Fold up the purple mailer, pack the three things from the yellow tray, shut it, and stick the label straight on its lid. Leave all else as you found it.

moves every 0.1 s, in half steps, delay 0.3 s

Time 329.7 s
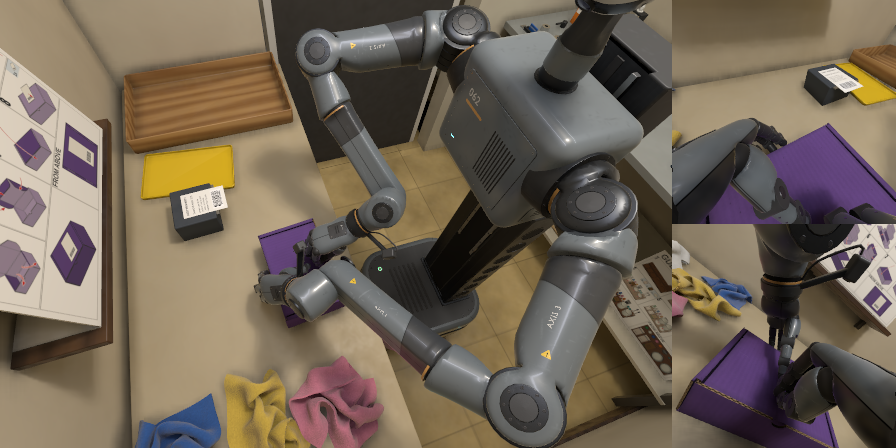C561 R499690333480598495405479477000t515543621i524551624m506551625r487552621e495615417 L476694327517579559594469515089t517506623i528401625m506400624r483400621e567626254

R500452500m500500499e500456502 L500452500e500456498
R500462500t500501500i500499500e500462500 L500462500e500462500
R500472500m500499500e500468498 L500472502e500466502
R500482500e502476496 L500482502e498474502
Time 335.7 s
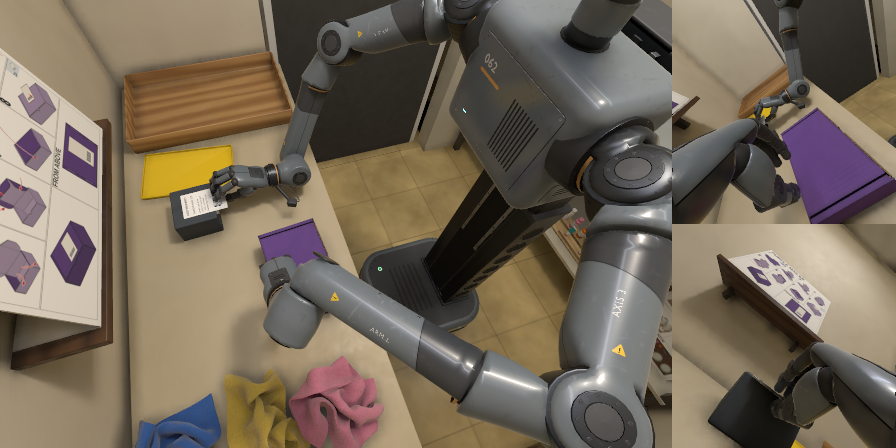C561 R429694378419550471453413483007t517533624i524556625m506556625r486562621e506623442 L482671310499600504541504409034t517478624i526428625m506428625r485427621e569601251

Rt500506499r500495500 L500500500
Rt500503499i500495499m500497500r501493500
Rt501506497i499491497m500494498r501493500
Rt501510496i499489496m500493498r500497499
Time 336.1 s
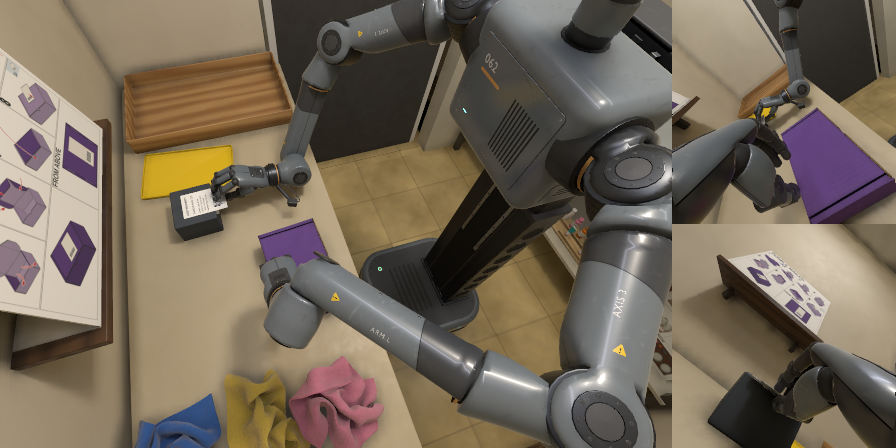C561 R429694378418550471453413483003t517537624i524557625m506556625r487556621e506623442 L482670310499600504541504409034t517478624i526428625m506428625r485427621e569601251

R500500500t501512495r500498499
R500490500500500500500m500496498r500498499
R498478498t502510497r500498499e490480506
R496468498498500502500
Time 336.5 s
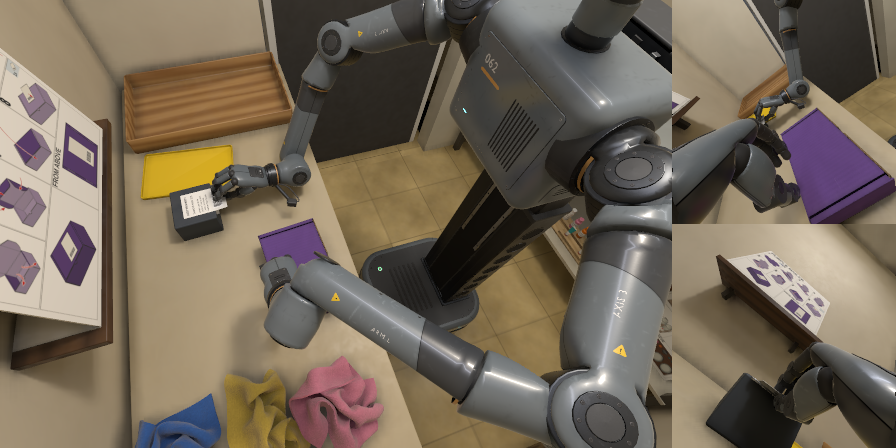C561 R429693378418549471454413483000t517540623i524554625m506554625r487552621e506622442 L482670310499600504541504409034t517478624i526428625m506428625r485427621e569601251

R496462498
R492452496
R486442494500500502500
R484440494
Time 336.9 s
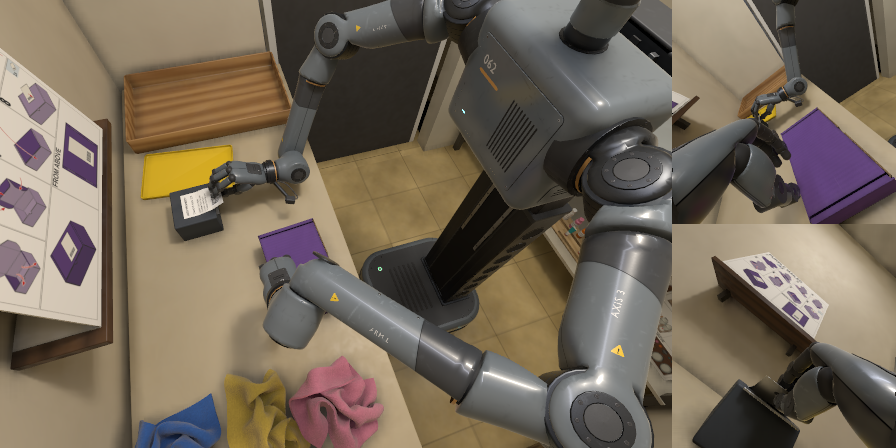C561 R428689378418549471454413483000t517541623i524553624m506553624r487550620e505619443 L482671310499600504541504409034t517478624i526428625m506428625r485427621e569601251

R490442490498500502500e492462512
R525464471e494478502
R565484450500500502500e498500496
R582494440e500514490
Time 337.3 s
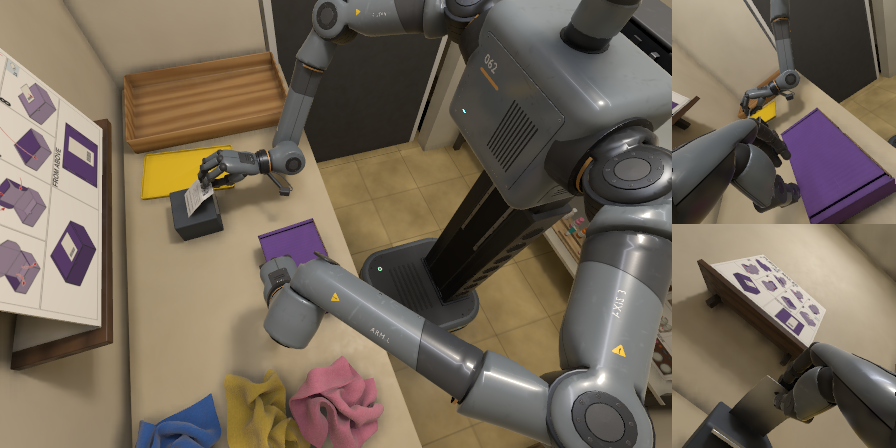C561 R425676377417548471455412484000t517541623i524553624m506554624r487550620e504612447 L482670310499600504541504409034t517478624i526428625m506428625r485427621e569601251

R582494438e500518484
R580494440e499520480
R582496440e501526478
R582498440e501528472
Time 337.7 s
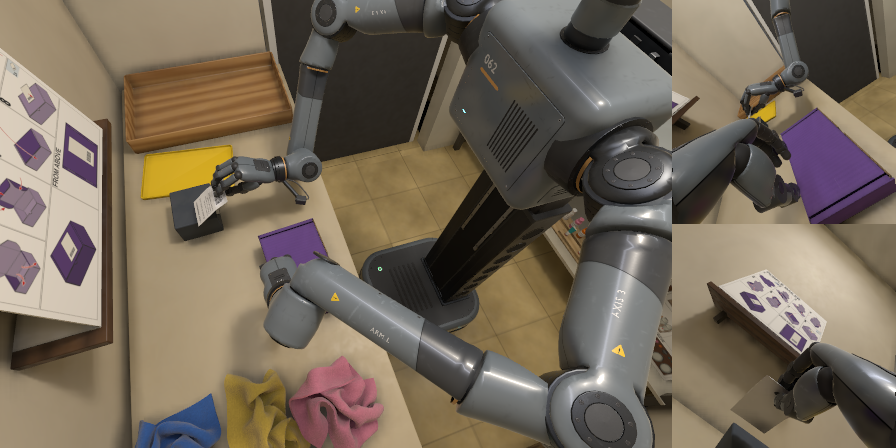C561 R439672366417547470456412484000t517541623i524553624m506554624r487550620e503610447 L482671310499600504541504409034t517478624i526428625m506428625r485427621e569601251

R582496440e501530466
R582494440e503532462
R580494440e505534458
R580494438e507536452
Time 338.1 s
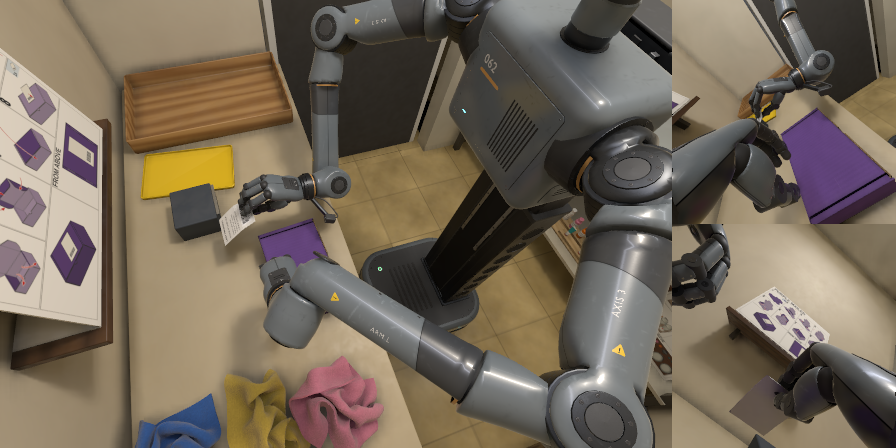C561 R457671352417547470456412484000t517541623i524553624m506554624r487550620e503615442 L482670310499600504541504409034t517478624i526428625m506428625r485427621e569601251

R582496440e510538448 Le498492500
R578504444e516540445
R569512450e520540447
R541510471
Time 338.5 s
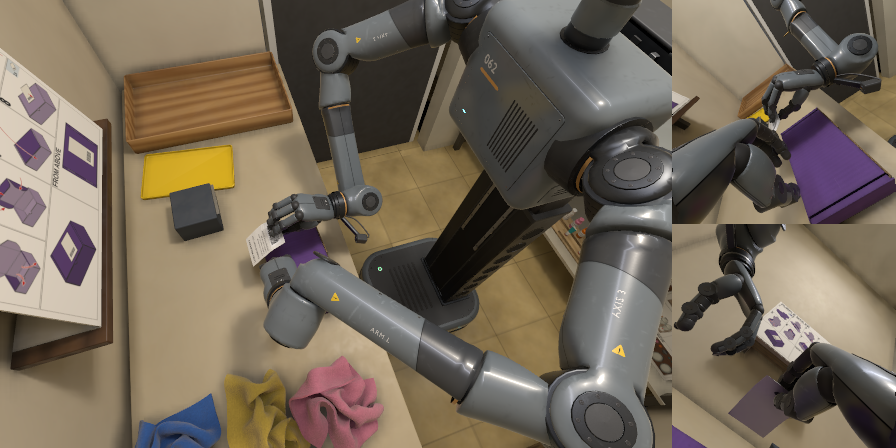C561 R475669339417547470456412484000t517541623i524553624m506554624r487550620e504623433 L482671310499600504541504409034t517478624i526428625m506428625r485427621e569601251

hold
R500500500
Rt501508497m500496498
R498502500
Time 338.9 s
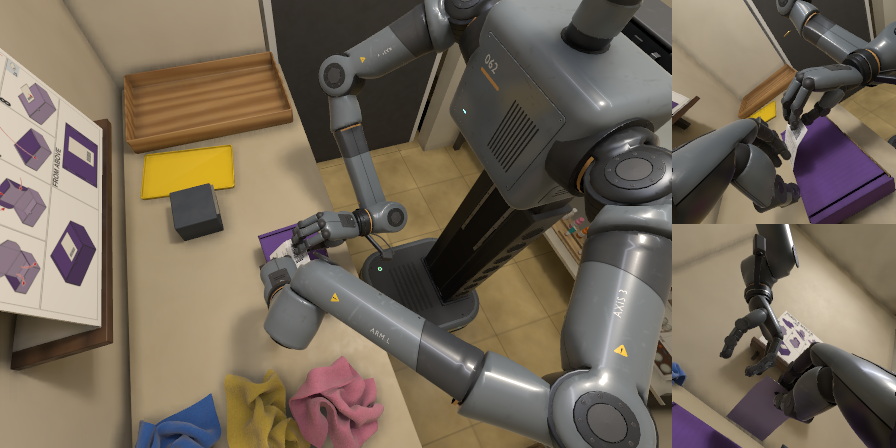C561 R488671331417547471456412484000t517541623i524553624m506554624r487550620e507630423 L482671310499600504541504409034t517478624i526428625m506428625r485427621e569600251

R494514496502496500500
R492528492504494500500 L500502502
R500534496 L494510516
R508534502502498496500 L491518532
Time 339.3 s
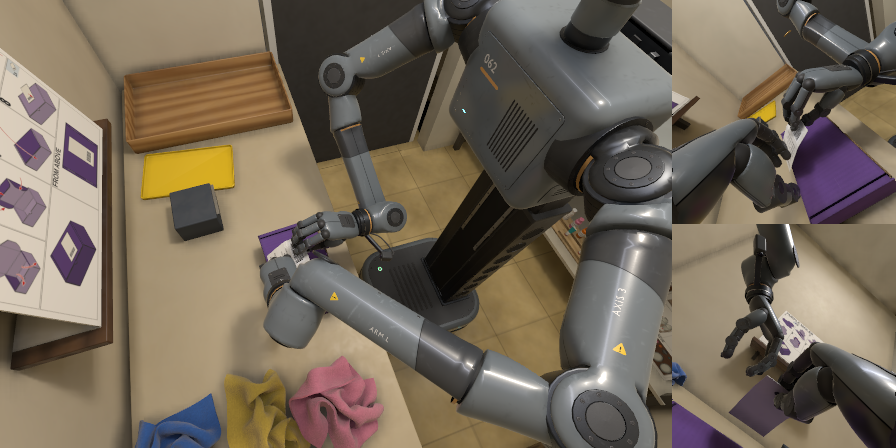C561 R487671331417547470456412484000t517541623i524553624m506554624r487550620e507630423 L482671310499600504541504409034t517478624i526428625m506428625r485427621e569600251

R516530508504500490500 L489520540
R520526511506500486500e504504504 L489522540500498500500
R520528509506500486500 L491522540
R516532506506500486500 L491520536
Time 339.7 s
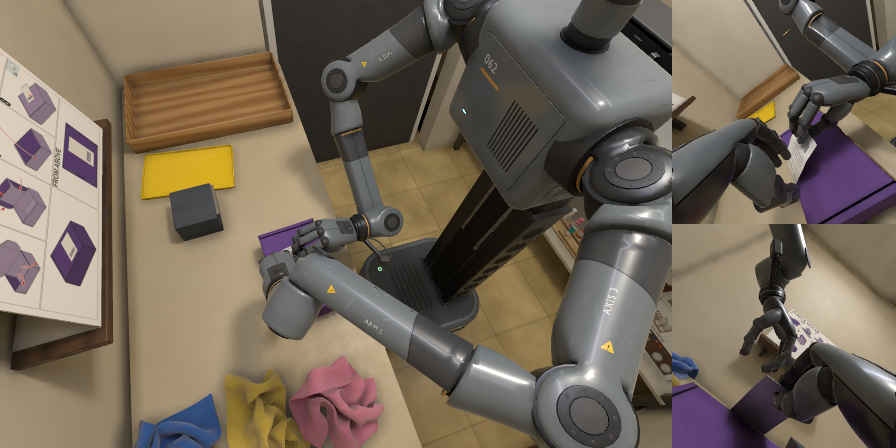C561 R487679330419549469455413480000t517541623i524553624m506553624r487550620e509633422 L480673315499600504541504409034t517478624i526428625m506428625r485427621e567602252

R514534504508500484500 L495512522
R510530504506500486500 L498504506
R506520504504500492500
L502500500
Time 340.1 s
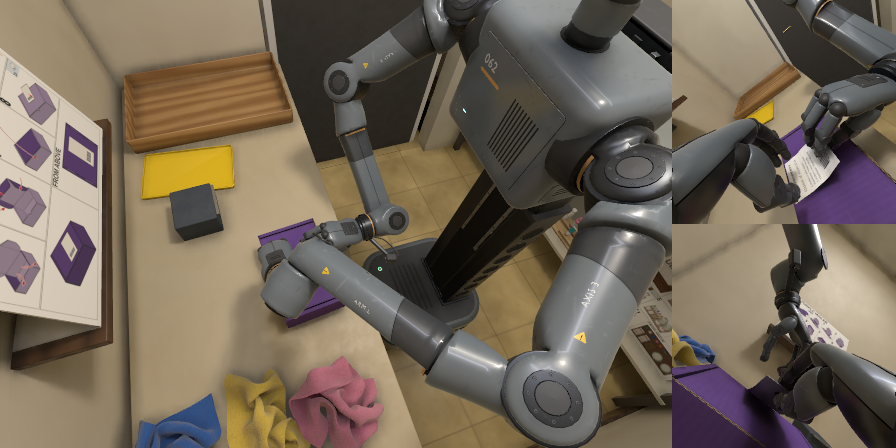C561 R492686332425560472445420477000t517541623i524553624m506553624r487550620e511634423 L478678323499600504541504409034t517478624i526428625m506428625r485427621e562605256

hold
hold
R506500502 L496516510
R510500504 L493534518
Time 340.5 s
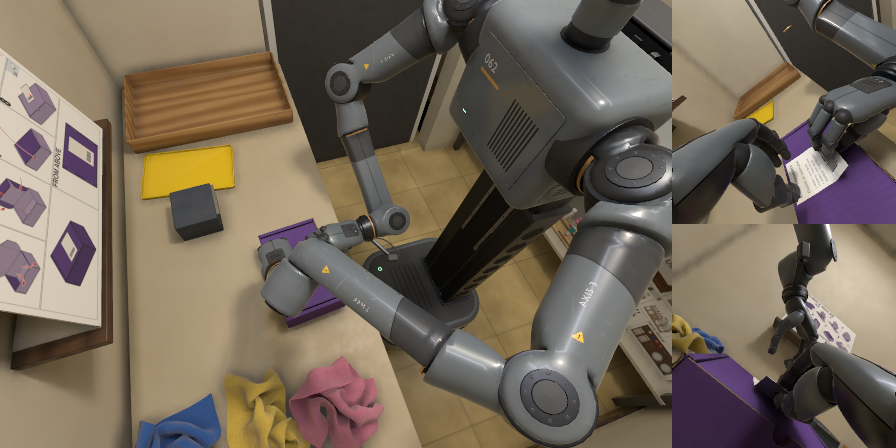C561 R493690332428564473441423475000t517541623i524553624m506553624r487550620e511635424 L478678323499600504541504409034t517478624i526428625m506428625r485427621e562606256

L493540522
L493538520500502502500
L494536510
L498534502
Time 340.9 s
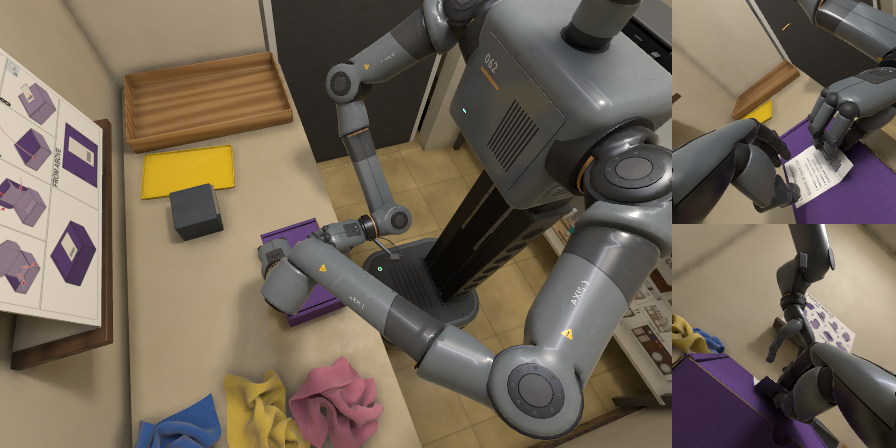C561 R494690333428564473441423475000t517541623i524553624m506553624r487550620e512636424 L477683326499600504541504409034t517478624i526428625m506428625r485427621e560608258

L502532502
L502530500e494508506
L500518500
R500500500 Lt499499500
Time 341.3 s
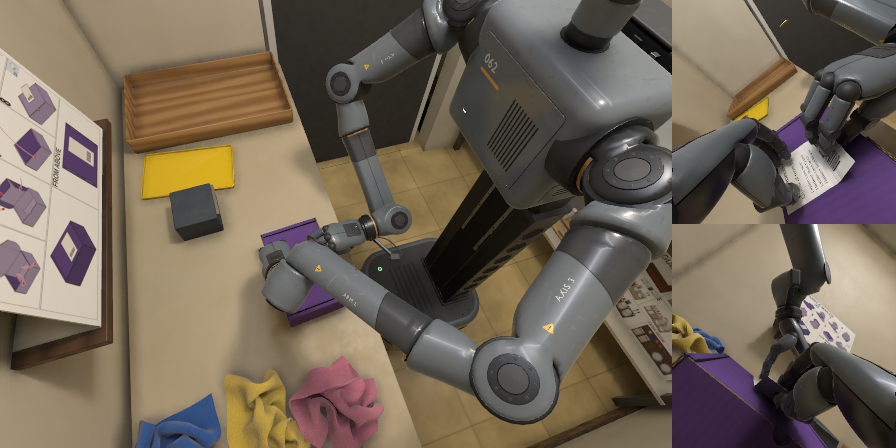C561 R494690333428564473441423475000t517540623i524553624m506553624r487550620e512636424 L476691328498600504541505409034t517478624i526428625m506428625r485427621e558613261

R498500500500500498500
hold
Rt501507498
Rt501505499i500494498 L502516500
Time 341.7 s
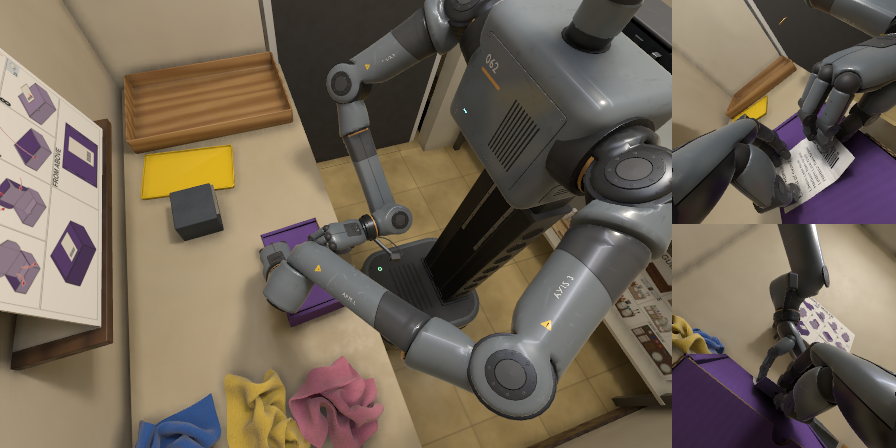C561 R494689333428564473441423475000t517540623i524553624m506553624r487550620e512636424 L476692328498600503541504409034t518479624i526428625m506428625r485427621e557613262

R500498500t500502499i500498499m500499499 Lt498500500
Rt500500499i500501500m500501500r500501500
R498496500t500499500i500502500m500502500r500502500e496494496
R498494500t500499500i500502500m500502500r500503500 L502516498502500500500
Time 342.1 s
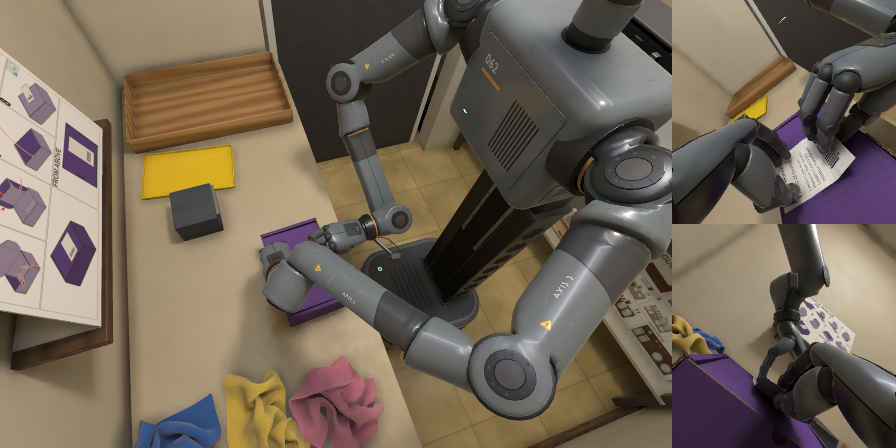C561 R494689333428564473441423475000t517539623i524553624m506553624r487550620e512636425 L476692328498600503541504409034t517479624i526428625m506428625r485427621e557613262

R498494500t500498500i500503500m500503500r500503500 Lt498499500
R498494500t500494500i501507500m500507500r499507500
Rt500489500i501509500m500509500r499508500
R502498500t499488500r499509501
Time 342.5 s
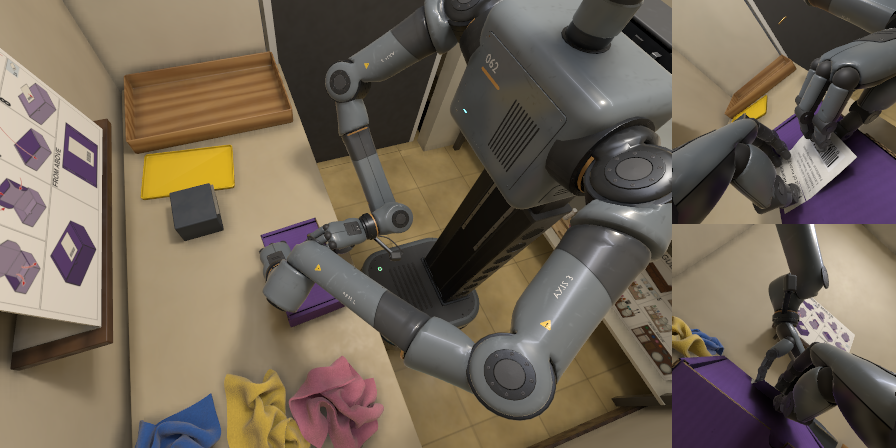C561 R494688333428564473441423475001t517538623i524556624m506556624r487553620e511635424 L476692328498600503541503409034t517479623i526428625m506428625r485427621e557612262

R512496504t499490500r499507501
R524492509t498493500
R534492515t498495500
R539492517t499502500 Lt497503501
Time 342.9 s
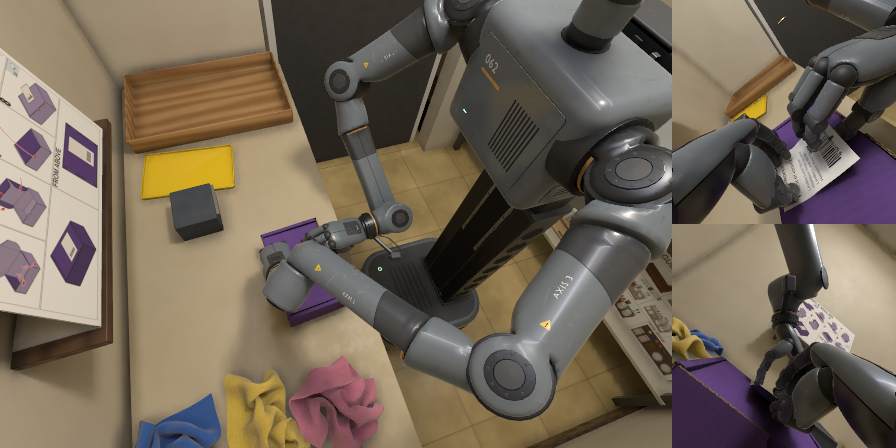C561 R494687333428564473441423475020t518528623i525564624m506564624r486562621e511635425 L476692328498600503541503409033t518477623i526428625m506428625r485427621e557612262

R538494515t500505500
R533492519 L500512498t497504501
R509482548e503496550 L502490498
R482470575t500497500i500505500m500505500r500505500e492470580 L508470500502502500500
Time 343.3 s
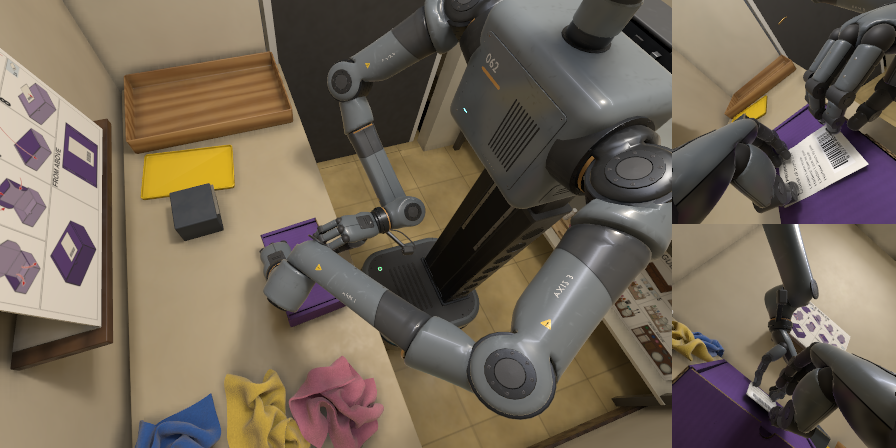C561 R502685336428564473441423475024t516524623i525564624m506565624r486565621e512636426 L476692328498600503541504409031t517476623i526428625m506428625r485427621e557613262

R463466585t500491500i501510500m500510500r499510500e485446585 L522470511t500502500
R453468585t500486500i501515500m500515500r499511500e484434581 L537490517t502500500
R446472582t500483500i502517500m500516500r499513500e490432576 L528520509t502499500
R442474578t500482500i502517500m500517500r499515501e496428574 L510540502
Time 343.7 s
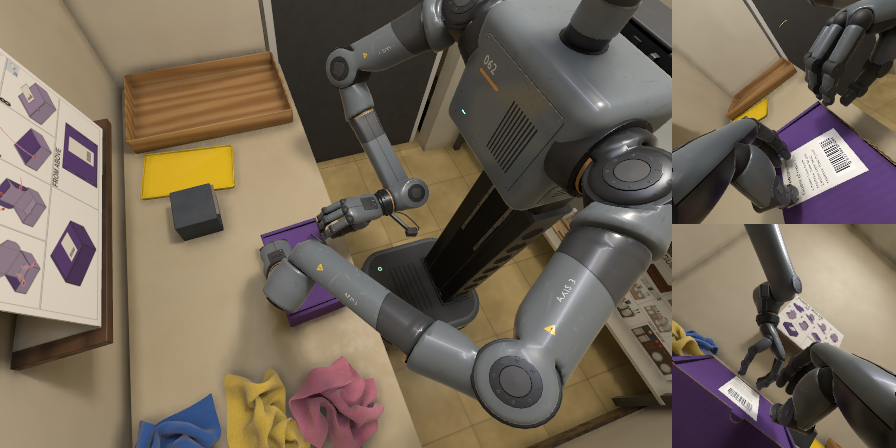C561 R502680348429565473441424475025t516526623i525567624m506568624r486568621e512634437 L477688328498600504540504408035t514479624i526428625m506428625r485427621e558611261

R438474578t500482500i502516500m500517500r498518501e504424570 L500530500
R438474580t501483500i502517500m500517500r498517499e512422568 L498508500
R440474580t501485498i501514499m500515500r498518499e520424563 L504488500
R444476572m500510500e524434551 L510470502
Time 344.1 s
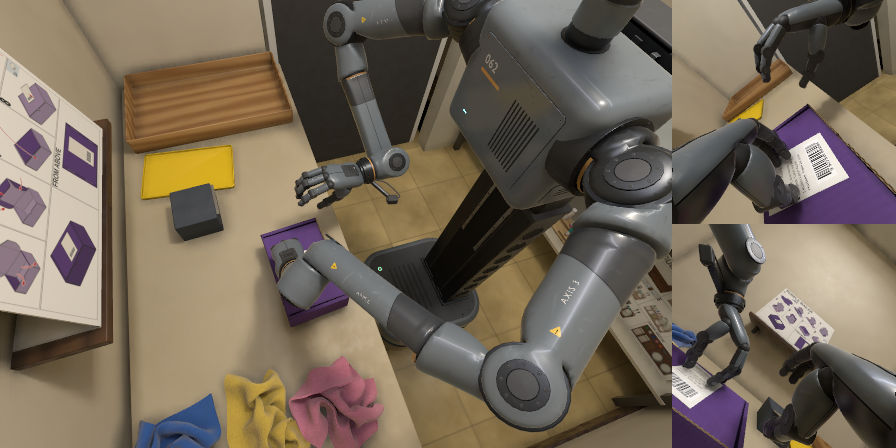C561 R490674366428564473441423475067t516505623i527589625m506588624r484586622e510619454 L482692330498600504540505408035t517480624i526428625m506428625r485427621e560612259

R467486543t500496499i500503499 L522470507
R490496514 L534488513
R500498500 L526520509
L508542502
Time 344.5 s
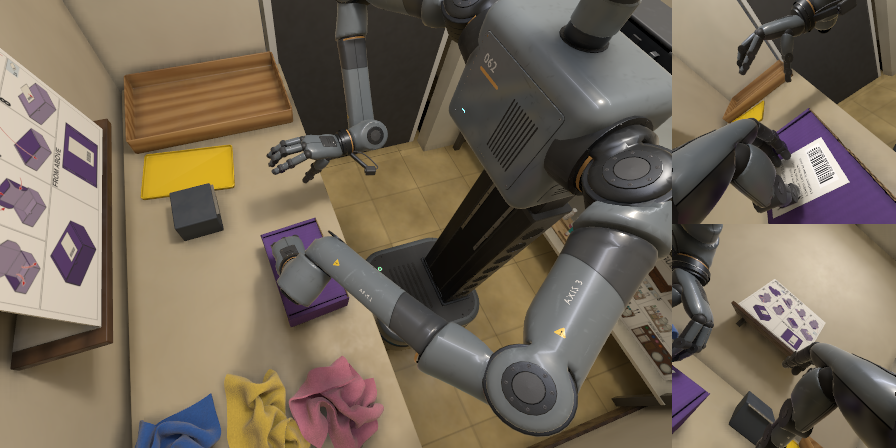C561 R478669383428564473441423475096t517488622i529605624m506606625r482607621e514600469 L485688331498600504540504408034t516479624i526428625m506428625r485427621e562609257

L500534500
L498508502
L504488502
L508468504
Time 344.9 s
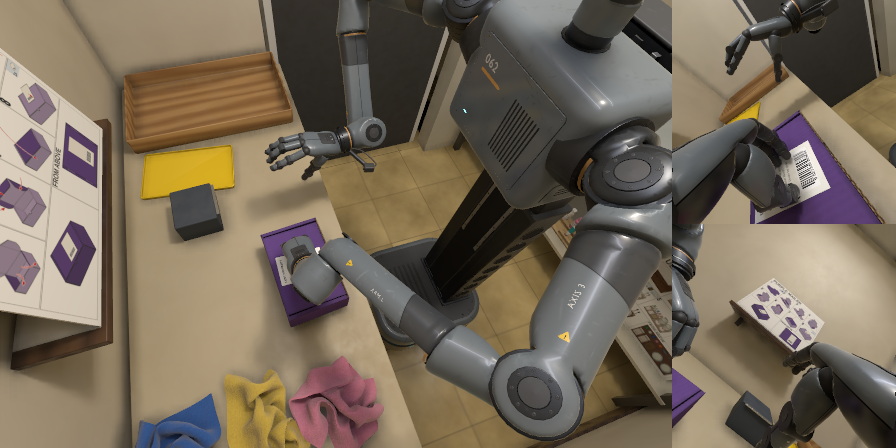C561 R478668383428564473441423475096t517487622i529606623m506607625r482607621e514600470 L488692332498600504540505408035t517480624i526428625m506428625r485427621e563611257

L522466509
L536486513500500500500
L528520509
L508544504
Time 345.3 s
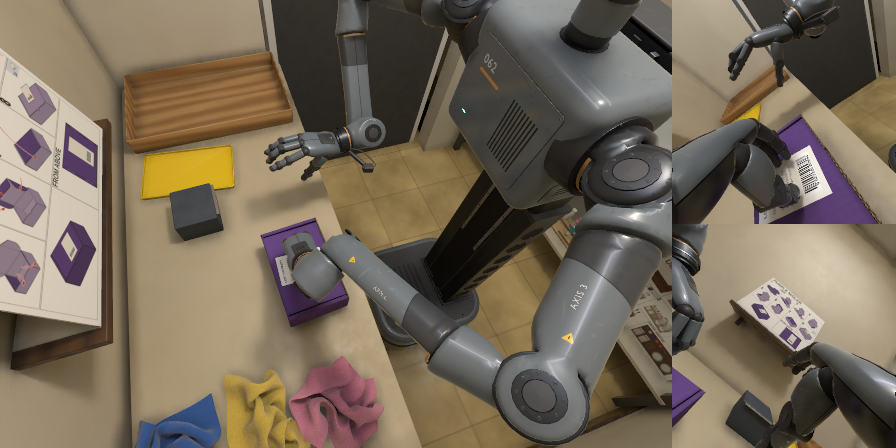C561 R477668383428564473441423475096t517487622i529606623m506607625r482607621e514600469 L489688333498600504540504408034t516479624i526428625m506428625r485428621e564610256

L500536500
L498512500
hold
hold
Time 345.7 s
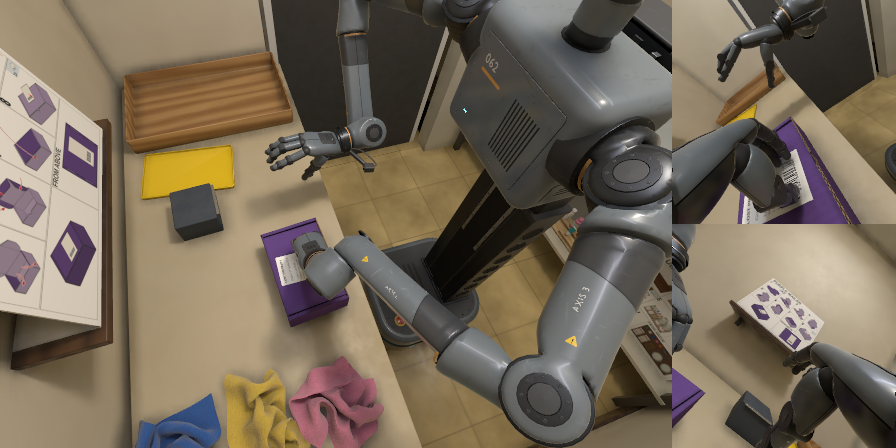C561 R478668383428564473441423475096t517487622i529606623m506607625r482607621e514600469 L494692335498600504540505408034t517479624i526428625m506428625r485428621e566612256

hold
Lt500499499
hold
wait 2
Lt499498500
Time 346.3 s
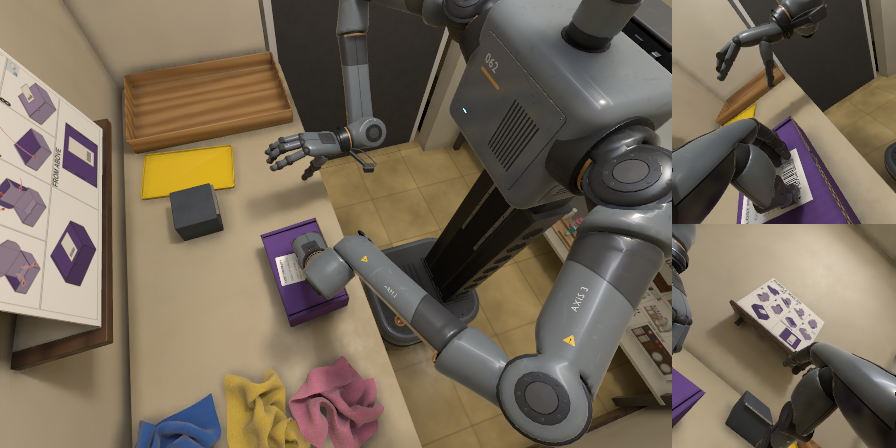C561 R478668383428564473441423475096t517487622i529606623m506607625r482607621e514600469 L494692335499600504540504408034t517479623i526428625m506428625r485428621e566612256

hold
hold
hold
Lt499498501
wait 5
Lt500498499
hold
Lt500497499
hold
Lt499497500
hold
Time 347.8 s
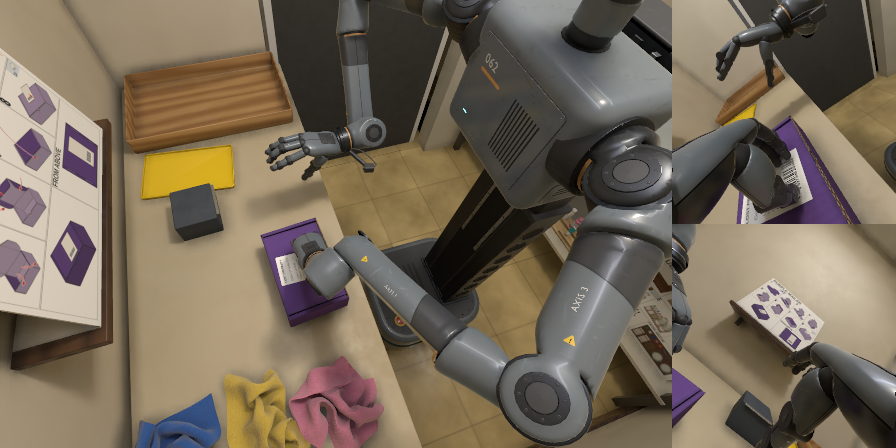C561 R478668383428564473441423475096t517487622i529606623m506607625r482607621e514600469 L494692335499600504540504408034t517479623i526428625m506428625r485428621e566612256

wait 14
L500506500500498500500
L500506500500494500500
L500506500502492500500
L500506500502492500500
L500506500502492500500
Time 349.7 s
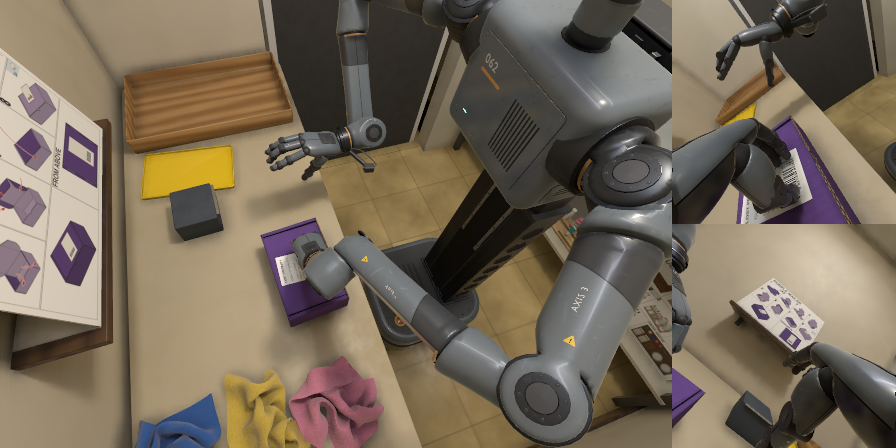C561 R478668383428564473441423475096t517487622i529606623m506607625r482607621e514600469 L494692335499600503541503409034t517478624i526428625m506428625r485428621e566612256

L500506500502494502500
Lt501498500
L500508502500498500500
hold
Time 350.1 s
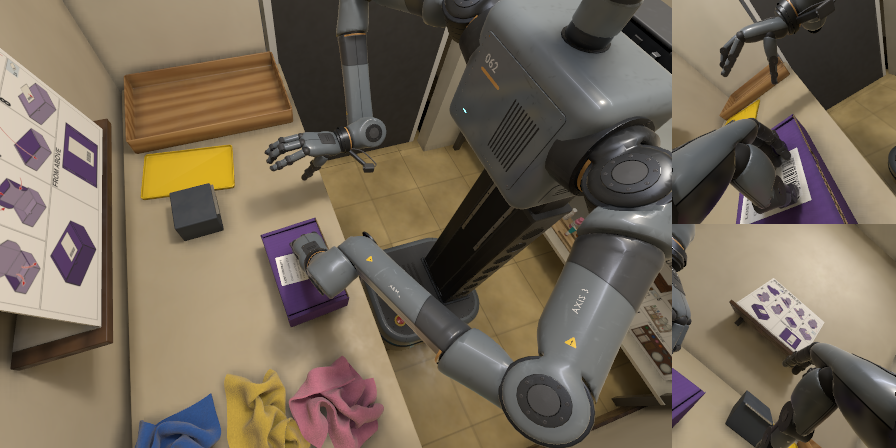C561 R478668383428564473441423475096t517487622i529606623m506607625r482607621e514600469 L494692335499600503546504411034t516478623i526428625m506428625r485428621e567613256

Lt502497500
hold
hold
hold
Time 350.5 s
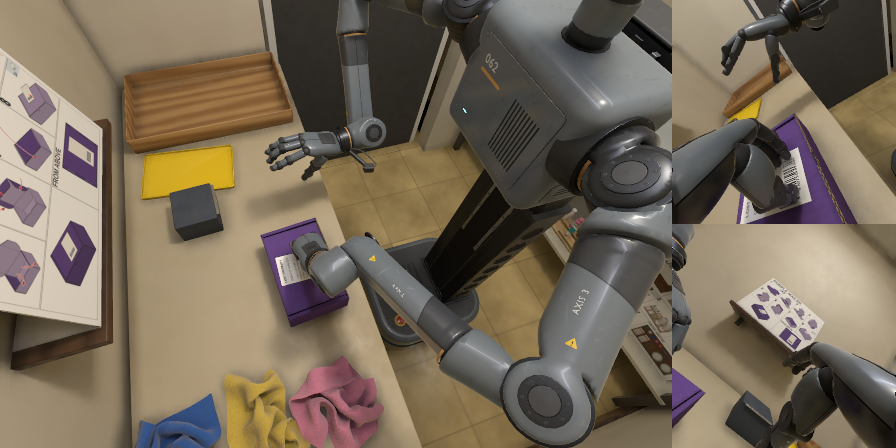C561 R478668383428564473441423475096t517487622i529606623m506607625r482607621e514600469 L494692335498600503548504412034t516479624i526428625m506428625r485428621e568614256

Lt502497500
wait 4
Lt502497500
hold
hold
L502488502t503497500
L498470498502502500500
L468466487502508500500t500501500
L439474478502514500500t498502500e456472515
L425488472502512500500
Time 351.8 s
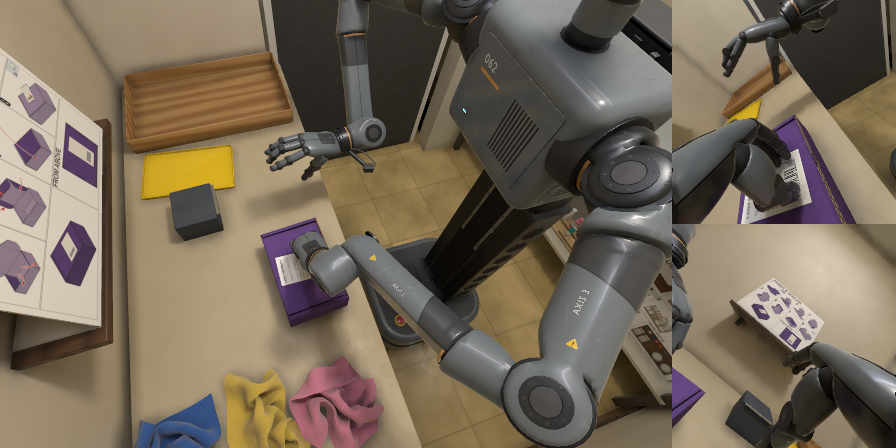C561 R478668383428564473441423475096t517487622i529606623m506607625r482607621e514600469 L494690335498600503547504412032t518476624i526428625m506428625r485428621e568613255

L429504472
L457518483
L486524494
L500530498
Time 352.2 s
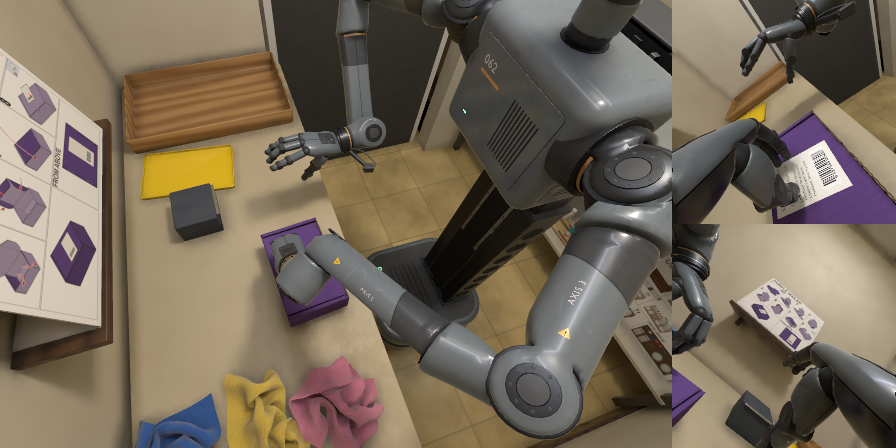C561 R478668383428564473441423475096t517487622i529606623m506607625r482607621e514600470 L481687330499600504540504409033t517478624i526428625m506428625r485428621e561609258

L502528500
L502518500
hold
L500514500500500500500
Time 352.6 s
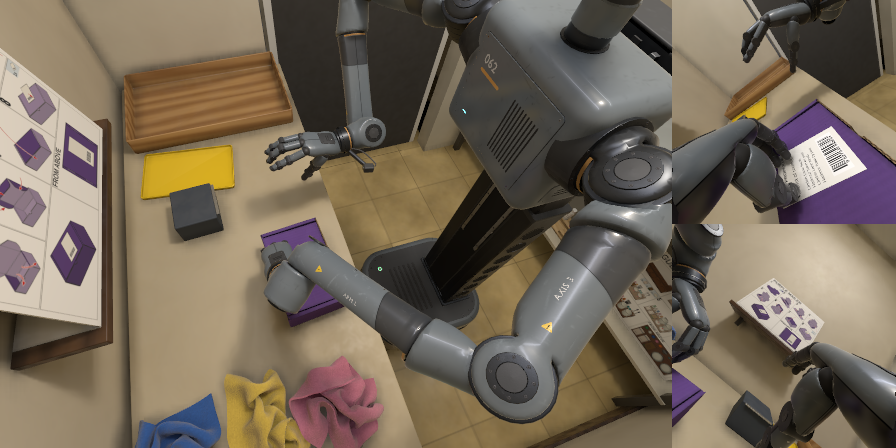C561 R478668383428564473441423475096t517487622i529606623m506607625r482607621e514600470 L477692328499600504540505409033t517478624i526428625m506428625r485428621e558612262

hold
L502514498t499501500
L502510498
L502490500
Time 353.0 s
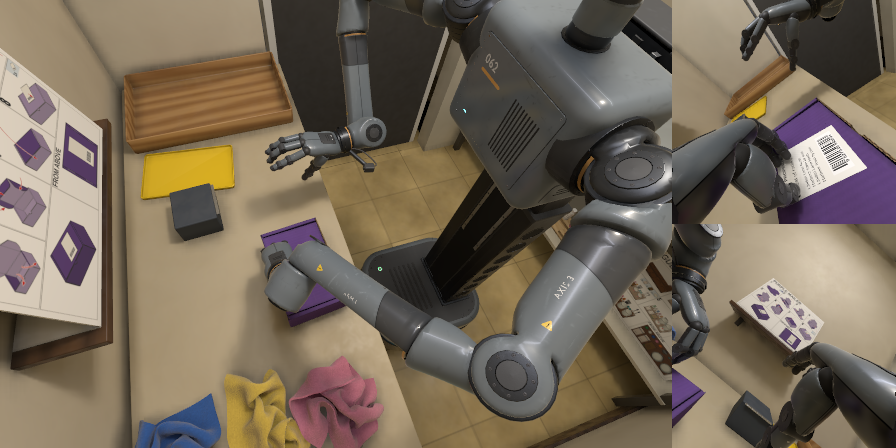C561 R478668383428564473441423475096t517487622i529606623m506607625r482607621e514600469 L477692328499600503541504409034t518478624i526428625m506428625r485428621e557613262

L504464498t498504500i500497500m500497500r500498500
L510436490t499509500i501492500m500491500r499492500e513462476
L521428477t500513500i501487500m500486500r499487500e525454467
L537442457t501516500i502484500m500484500r499485500e543460461
L550462442t501517500i502483500m500483500r499484500
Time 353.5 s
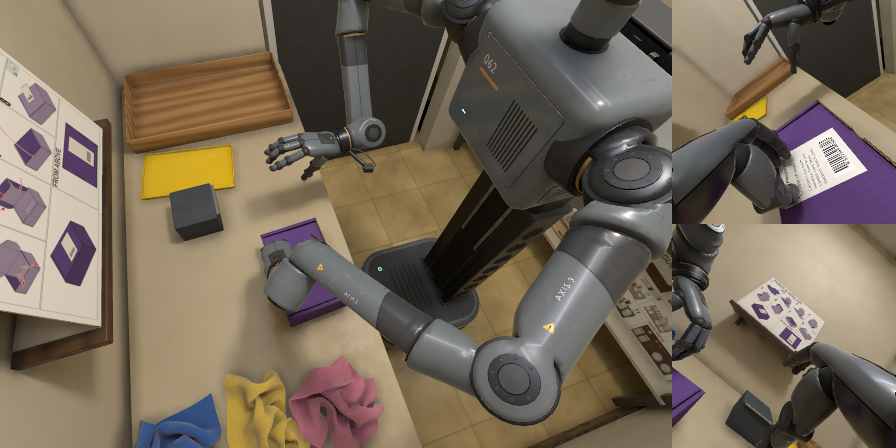C561 R477668383428564473441423475096t517487622i529606623m506607625r482607621e514600470 L477689328499600504541504409035t517479623i526427625m506428625r485427621e558611260

L554472434t501515500i502484500m500483499r499484500
L556472432t500516498i501486498m500484499r499487500
L556472434
L556472436i500496499r499494500
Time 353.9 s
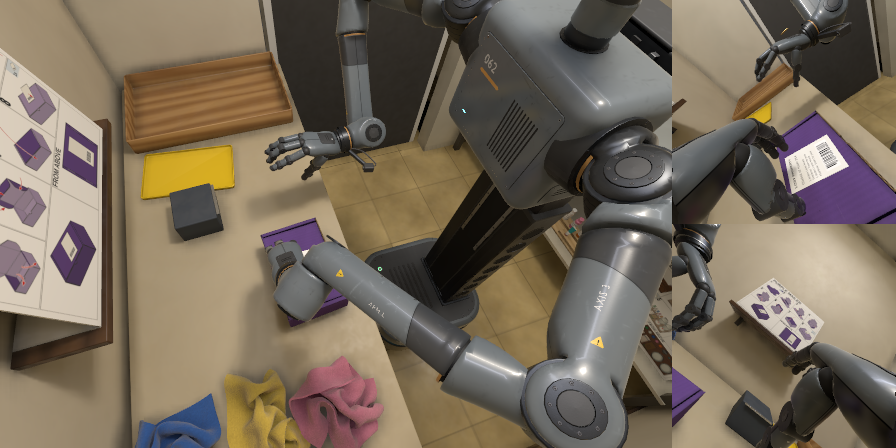C561 R478668383428564473441423475096t517487622i529606623m506607625r482607621e515600470 L485676319498600504541504409072t517497624i528409625m506409625r484409621e567602252

L556474434m500499500e563458482
L550476438
L531484463
L510496488
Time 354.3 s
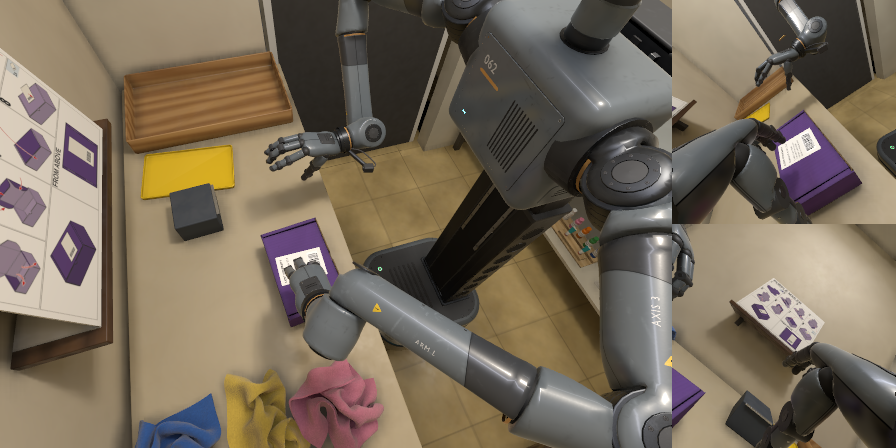C561 R478668383428564473441423475096t517487622i529606623m506607625r482607621e514600470 L497670304498600504541505409096t517512622i529394623m506393624r482396621e583595245

hold
hold
hold
hold
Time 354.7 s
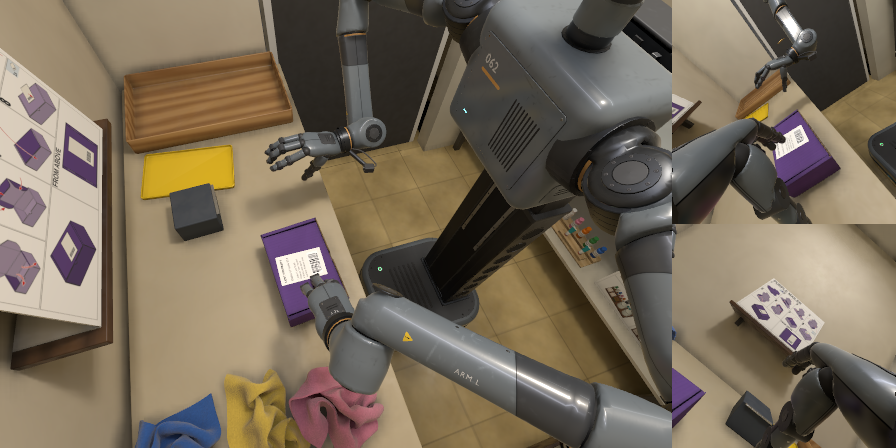C561 R478668383428564473441423475096t517487622i529606623m506607625r482607621e514600469 L504666296498600504541505409096t517513622i529394624m506393624r482393621e592589243

L502500498
L502500498
hold
hold
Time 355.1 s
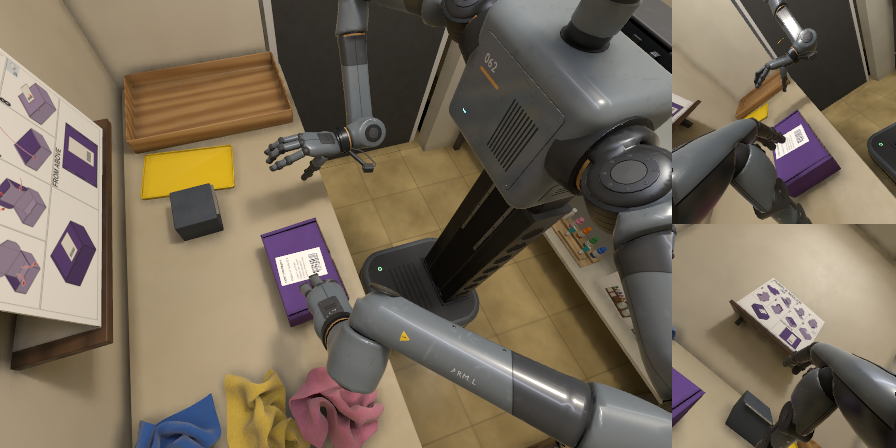C561 R478668383428564473441423475096t517487622i529606623m506607625r482607621e514600469 L504666296499600504541504409096t517513622i529394624m506393624r482393621e591589244

hold
hold
hold
hold
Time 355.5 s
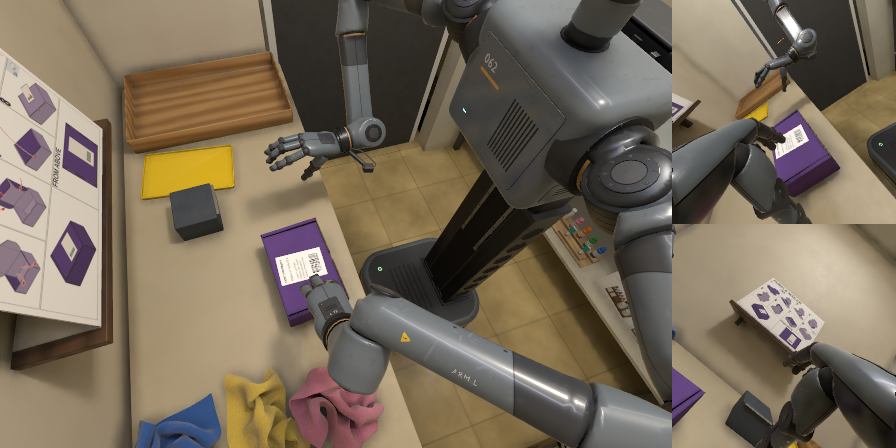C561 R478668383428564473441423475096t517487622i529606623m506607625r482607621e514600469 L504666296499600504541504409096t517513622i529394624m506393624r482393621e591589243

hold
hold
hold
hold
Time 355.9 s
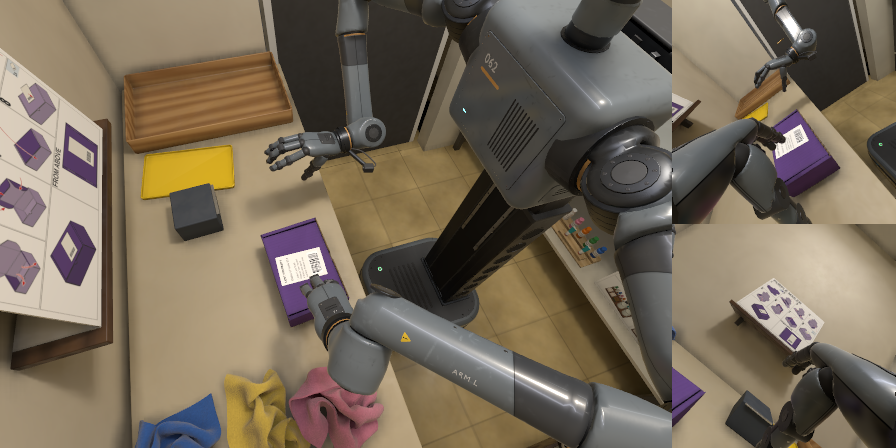C561 R478668383428564473441423475096t517487622i529606623m506607625r482607621e514600469 L504666296499600504541504409096t517513622i529394624m506393624r482393621e591589243

hold
hold
hold
hold
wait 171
done
